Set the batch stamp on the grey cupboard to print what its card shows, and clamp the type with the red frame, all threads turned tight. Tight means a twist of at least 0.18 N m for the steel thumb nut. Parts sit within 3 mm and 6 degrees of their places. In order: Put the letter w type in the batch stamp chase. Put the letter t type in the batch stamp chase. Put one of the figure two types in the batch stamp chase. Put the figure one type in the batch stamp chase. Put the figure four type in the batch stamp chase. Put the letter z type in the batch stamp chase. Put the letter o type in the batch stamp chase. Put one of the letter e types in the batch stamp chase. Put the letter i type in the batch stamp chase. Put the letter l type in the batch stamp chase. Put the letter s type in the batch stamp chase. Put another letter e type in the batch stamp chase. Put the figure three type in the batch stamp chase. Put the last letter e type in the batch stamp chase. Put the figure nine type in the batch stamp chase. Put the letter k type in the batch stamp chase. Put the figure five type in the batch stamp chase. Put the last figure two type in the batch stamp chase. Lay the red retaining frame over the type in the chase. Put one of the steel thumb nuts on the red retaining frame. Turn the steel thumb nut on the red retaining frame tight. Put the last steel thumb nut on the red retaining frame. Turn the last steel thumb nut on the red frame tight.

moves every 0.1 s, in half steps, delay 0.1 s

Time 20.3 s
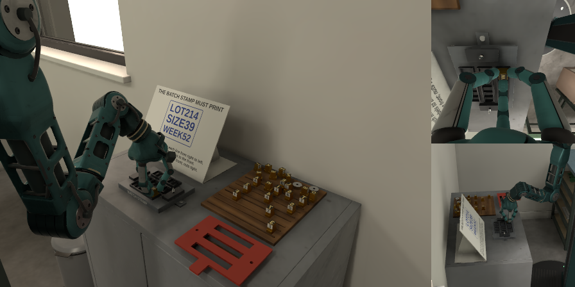C526 R455623433503600497405502470015t500483653i515509653m490506651e427594370

Rt500498500m497502500
Ri501501500m498501500
Ri500500499
R500498500m497502501
R500484500
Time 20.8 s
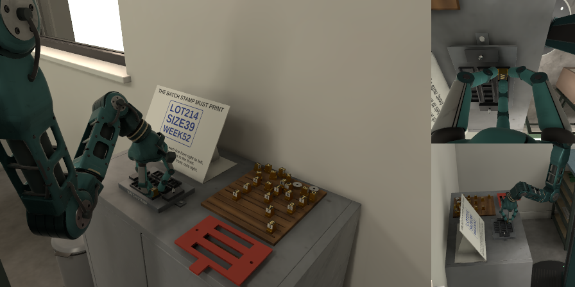C526 R455623432503600497405502470019t500480653i517510652m487508651e427594370

R504468501m497502501
R524468499i501500501
R549478496498498502500
R582488492496498501500m499501500
R608490492496496501500
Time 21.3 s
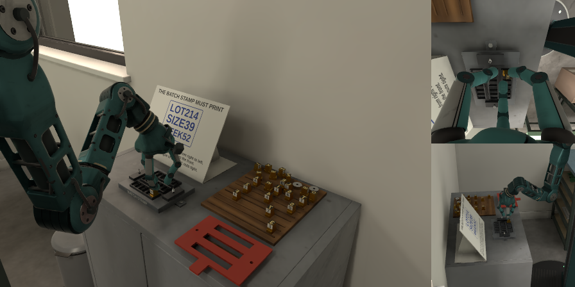C526 R462617432502600497405501469022t500480653i517510653m484509652e429594373

R622494489496496501500
R626496490496496501500
R627498488498498502500
R627498488500498502500
R625498488
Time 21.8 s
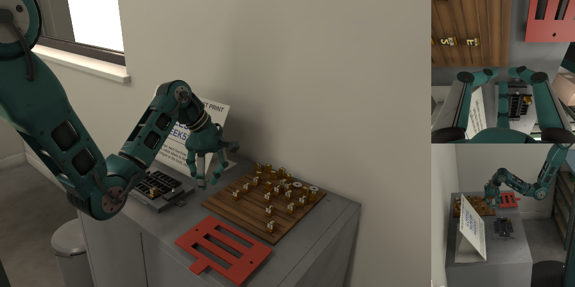C526 R494616429500600493406497467023t500480653i517510653m483510652e441591381

R625498488502500500500
R625500488504502501500
R624502490504504501500
R624504490504504499500
R622504489506506497500
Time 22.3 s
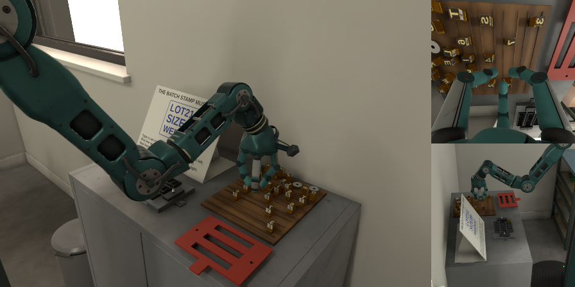C526 R526616426497600495405496468023t500480653i517510653m483510652e460583386

R612506490506506497500
R600506491506506497500
R579510494504504497500
R555514497502502496500
R526518501
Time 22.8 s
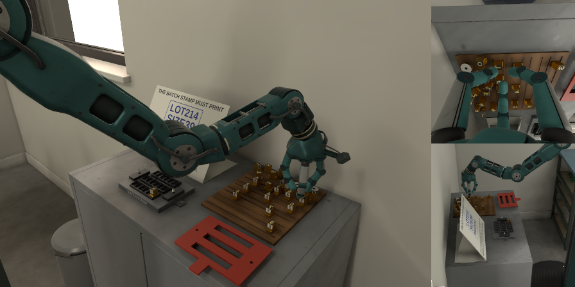C526 R552618423498600500404498472023t500480653i517510653m483510652e478570387

R508520501
hold
hold
hold
hold
hold
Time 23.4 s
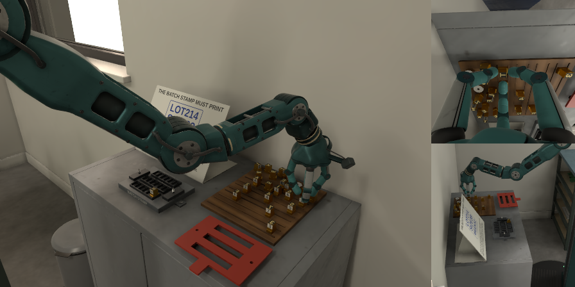C526 R554621423500600500404500472023t500480653i517510653m483510652e479569387

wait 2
R500506502500502500500
R500514502
R500518502
R500516500
R498510500
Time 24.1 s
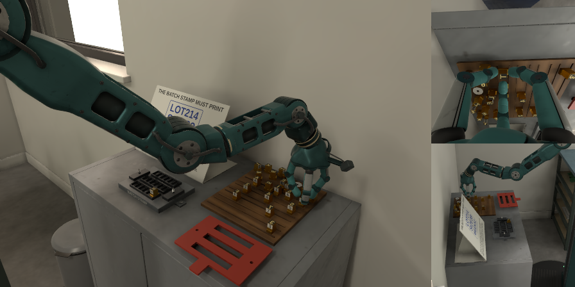C526 R554623423500600500404500473023t500480653i517510653m483510652e479569388

hold
hold
Rt500504500i497498500m502499501
Rt500506500i495497500m504498501
Rt500506500m504498500
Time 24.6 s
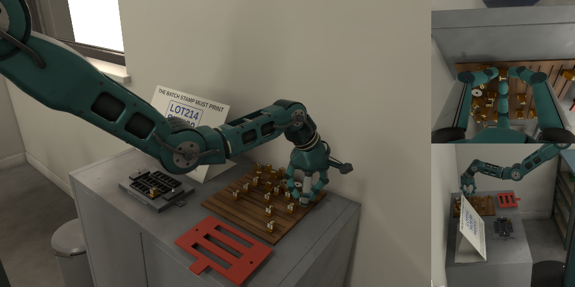C526 R554624423500600500404500473020t500482653i516509653m484509653e479569387

Rt500502499i495497499m505497499
Rt500503498i497498498m503498498
Rt500506497i493496496m507496497
Ri494496497m505497497
Rt500505498i495497497
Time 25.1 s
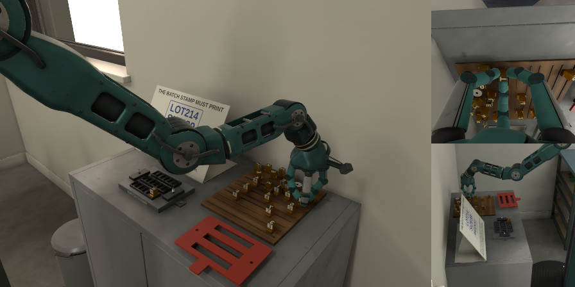C526 R554624423500600500404500473015t500485653i514508653m486508653e479569387

R500500500
hold
hold
R500470500
R498446502
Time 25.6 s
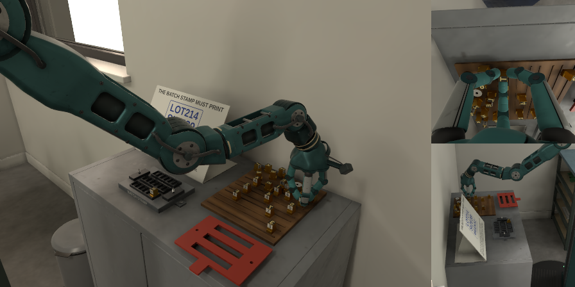C526 R554624423500600500404499473015t500485653i514508653m486508652e479569387

R479448507
R454470514498496502500
R420484526494494503500i494496497
R397488535492494503500t500505498m505497498
R382492539490494503500i493496497m506497497
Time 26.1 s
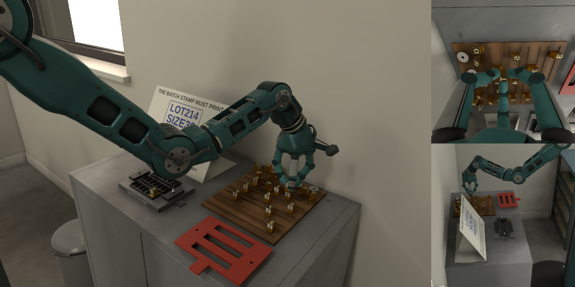C526 R542614427499600497405498470015t500485653i514508652m486508652e474573389

R380494539490494503500
R382496539490494501500
R380498539490496501500
R380500537490498499500
R380500539492498497500
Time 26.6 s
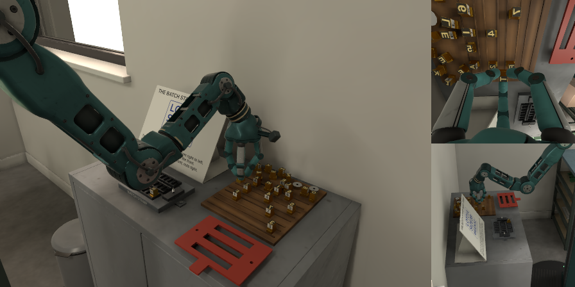C526 R511613437499599489406496466014t500485653i514508653m487508652e457581392

R380500539494498497500
R382500539496500498500
R382502537499502496500
R384504538499502496500
R395506533501502496500
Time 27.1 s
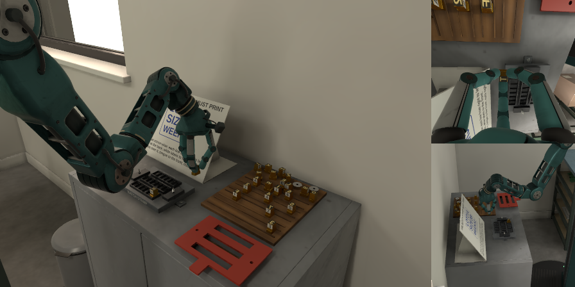C526 R481613447504599485406499466014t500485653i514508653m487508652e441585395

R412508529
R437510520500500498500
R458510513500500498500t500504498i495496497m504498498
R481508506
hold
